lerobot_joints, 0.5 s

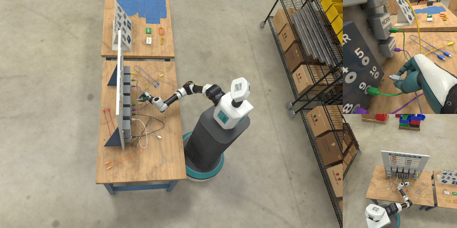R joints -8 44 93 -12 -81 151, 375 -627 89, 57 -39 -72, -56 -83 0, 3, tips 16 34 124, 16 59 125, 7 45 63, -10 43 56, -22 42 51. Torso joints 359. Base. Camera 1012 263 1968, -36 -29 -88, -78 62 12
{"j1.pos": -8.1, "j2.pos": 44.1, "j3.pos": 93.3, "j4.pos": -11.9, "j5.pos": -80.8, "j6.pos": 150.6, "grip.pos": 3, "thumb_x.pos": 15.9, "thumb_y.pos": 34.1, "thumb_z.pos": 124.2, "index_x.pos": 15.7, "index_y.pos": 58.9, "index_z.pos": 125.4, "middle_x.pos": 6.9, "middle_y.pos": 44.7, "middle_z.pos": 62.6, "ring_x.pos": -10.0, "ring_y.pos": 43.4, "ring_z.pos": 55.6, "little_x.pos": -22.3, "little_y.pos": 41.6, "little_z.pos": 50.5, "t1.pos": 359.5, "forward.pos": 0.0, "left.pos": 0.0, "turn_left.pos": 0.0}

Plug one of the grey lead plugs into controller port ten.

{"j1.pos": -1.8, "j2.pos": 41.6, "j3.pos": 86.7, "j4.pos": -13.8, "j5.pos": -77.8, "j6.pos": 146.7, "grip.pos": 0, "thumb_x.pos": 17.4, "thumb_y.pos": 46.8, "thumb_z.pos": 119.9, "index_x.pos": 17.8, "index_y.pos": 46.3, "index_z.pos": 121.2, "middle_x.pos": 6.9, "middle_y.pos": 44.7, "middle_z.pos": 62.5, "ring_x.pos": -10.1, "ring_y.pos": 43.5, "ring_z.pos": 55.5, "little_x.pos": -22.0, "little_y.pos": 41.6, "little_z.pos": 50.4, "t1.pos": 359.5, "forward.pos": 0.0, "left.pos": 0.0, "turn_left.pos": 0.0}
